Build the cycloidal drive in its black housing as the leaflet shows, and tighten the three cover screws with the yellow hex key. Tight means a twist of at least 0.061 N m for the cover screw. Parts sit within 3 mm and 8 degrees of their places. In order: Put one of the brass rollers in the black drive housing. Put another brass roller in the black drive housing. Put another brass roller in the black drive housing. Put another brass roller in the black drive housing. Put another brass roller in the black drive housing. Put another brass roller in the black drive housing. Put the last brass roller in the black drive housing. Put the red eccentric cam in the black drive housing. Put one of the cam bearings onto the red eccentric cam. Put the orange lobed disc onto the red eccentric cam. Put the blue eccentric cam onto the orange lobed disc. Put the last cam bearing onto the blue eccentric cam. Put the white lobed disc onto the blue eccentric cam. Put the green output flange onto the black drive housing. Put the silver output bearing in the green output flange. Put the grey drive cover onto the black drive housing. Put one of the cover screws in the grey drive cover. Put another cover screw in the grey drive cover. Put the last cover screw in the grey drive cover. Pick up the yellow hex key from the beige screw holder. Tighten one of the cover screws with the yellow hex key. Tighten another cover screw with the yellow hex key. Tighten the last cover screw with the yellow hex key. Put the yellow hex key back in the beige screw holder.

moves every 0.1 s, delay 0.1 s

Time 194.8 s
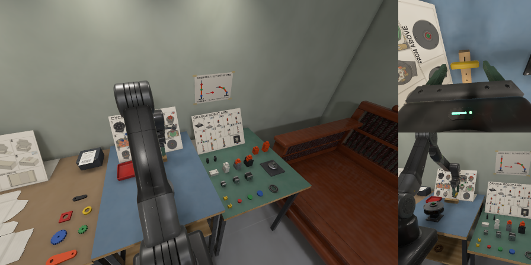C536 R443664428500600500532500405088e452548356

R500513499
R501506498
hold
R500499499
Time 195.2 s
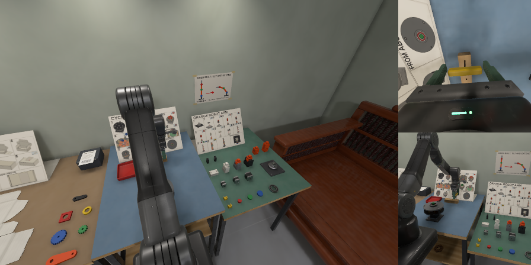C536 R443671427500600499533499405088e451551358

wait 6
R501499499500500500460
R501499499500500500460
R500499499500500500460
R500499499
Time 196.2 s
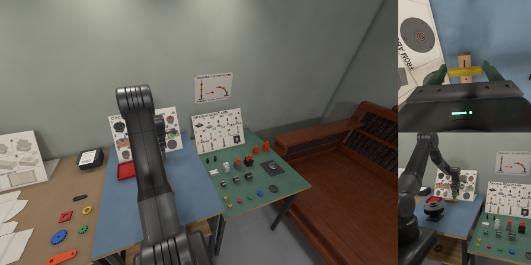C536 R443671427500600499533499405077e451551358

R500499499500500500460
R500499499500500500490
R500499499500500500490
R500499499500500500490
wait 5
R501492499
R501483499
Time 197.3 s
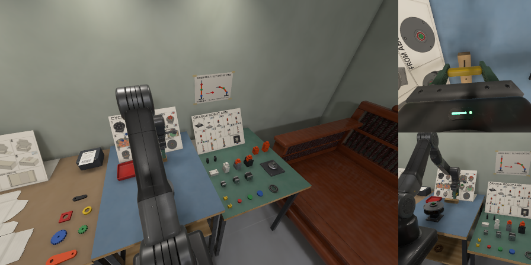C536 R443670427500600499533499405071e451551358

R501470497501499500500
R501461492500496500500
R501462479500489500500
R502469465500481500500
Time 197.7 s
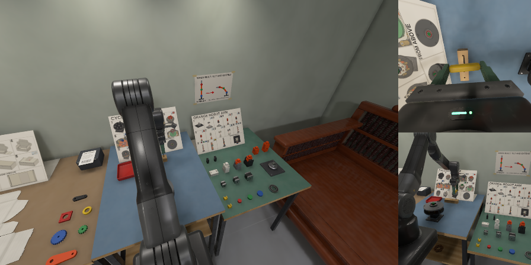C536 R443657425500600500537500407072e453544352

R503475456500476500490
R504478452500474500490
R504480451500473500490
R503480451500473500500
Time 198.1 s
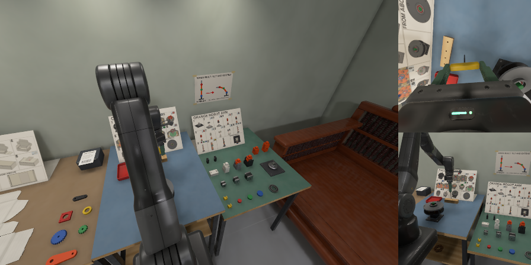C536 R444647406500600500567500426071e456531337

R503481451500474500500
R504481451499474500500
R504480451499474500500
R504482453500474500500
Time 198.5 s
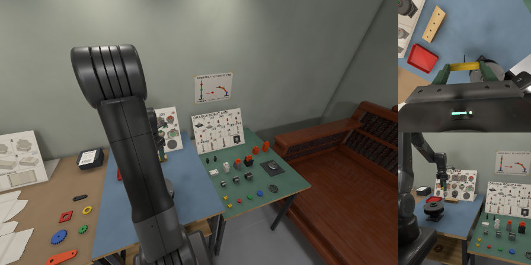C536 R446638385500600500591500458071e461520319

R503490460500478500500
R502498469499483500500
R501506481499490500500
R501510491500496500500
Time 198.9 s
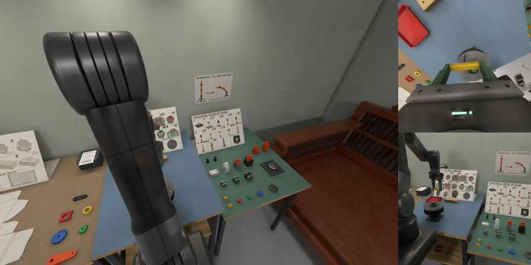C536 R446635370500600500599500487071e466515304

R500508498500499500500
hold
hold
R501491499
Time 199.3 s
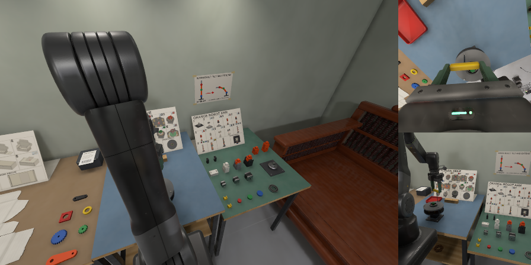C536 R446637369500600501599500490071e465515304

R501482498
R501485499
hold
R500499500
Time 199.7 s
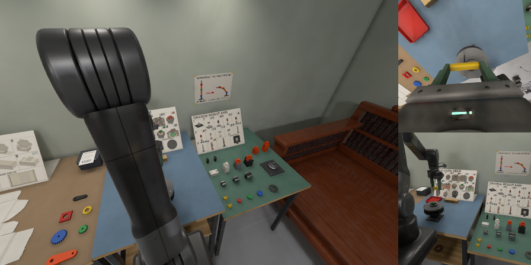C536 R447632369500600500599500489071e467514301

hold
R500500500
R500504501
R501508501
R501509501
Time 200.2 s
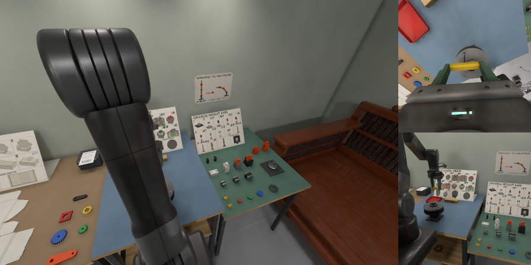C536 R447633369500600500599500489071e467514301

R500508500
R500507499
R500506499500501500500
R500503499500507500500
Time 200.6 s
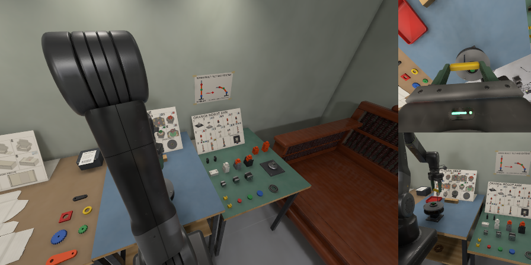C536 R447637369500600500599500489071e466515304

R501501500500514500500
R501501500500517500500
R500501499500518500500
R500501499501518500500
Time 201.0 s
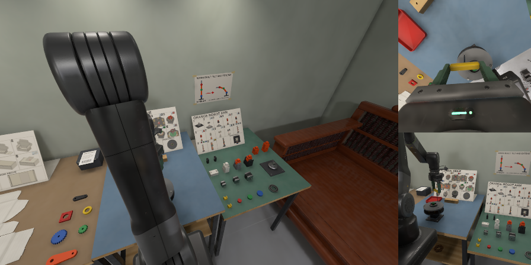C536 R447637369499600500596501473071e465515304

R500501499500520500500
R500501499500532500500
R500501499500546500500
R500501499500552500500
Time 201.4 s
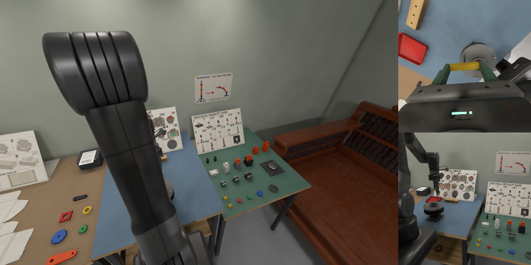C536 R446637369500600500581500441071e465515304

R500501499500553501500
R500500499499553500500
R500499499499551500500
R500499499499538500500
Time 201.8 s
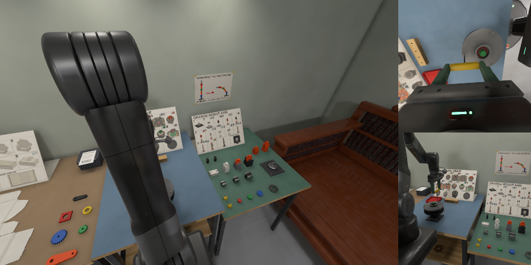C536 R446638369500600501516501401071e465515304

R500499499500525500500
R500499499500519500500
R500499499500517500500
R500499499500517501500
